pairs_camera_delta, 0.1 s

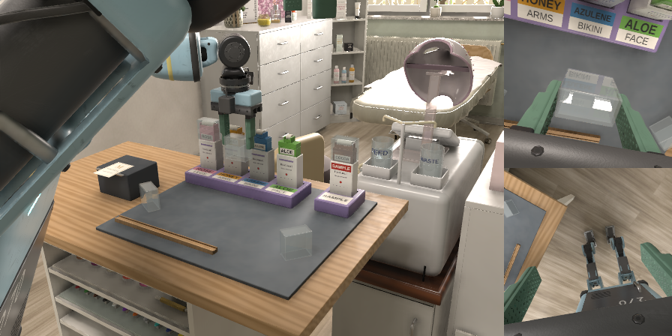R 56 -171 501, 4 93 37, 17 36 -92, 110. L -32 -62 1132, 4 93 37, 83 18 -53, 58. Base. Camera 534, -4 -93 -37

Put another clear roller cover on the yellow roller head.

R: position x=+0 y=+0 z=+0 | L: position x=-5 y=-46 z=+25 rotation rx=+0.2 ry=+0.0 rz=+0.1 grip=-2 | base forward=+0 left=+0 turn_left=+0.0
